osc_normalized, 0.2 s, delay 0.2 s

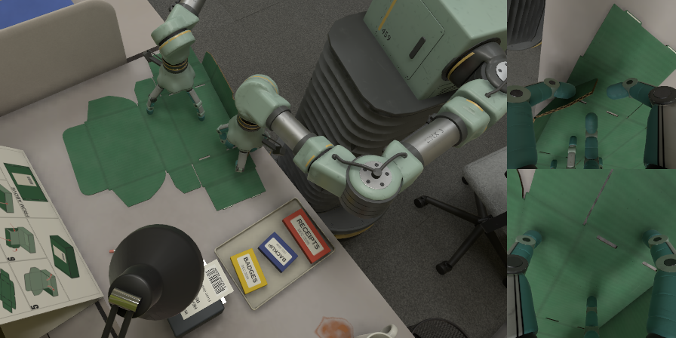R 598 -168 765, 0 1 -100, -100 -5 0, 142, tips 0 -79 147, 69 40 147, -68 40 147. L 508 50 792, 6 0 -100, 45 89 2, 45, tips 0 30 133, 27 -15 133, -26 -15 132. Base. Camera 762 448 1660, -28 -36 -89, -91 39 13

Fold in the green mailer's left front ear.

[0.000, 0.000, 0.000, 0.000, 0.000, 0.000, -0.80, 0.000, 0.000, 0.000, 0.000, 0.000, 0.000, -0.001, -0.001, -0.006, 0.009, -0.166, -0.023, -0.069, 0.003, -0.003, 0.39, 0.000, 0.000, 0.000, 0.000, 0.000, 0.000, 0.000, 0.000, 0.000, 0.000, 0.000, 0.000]
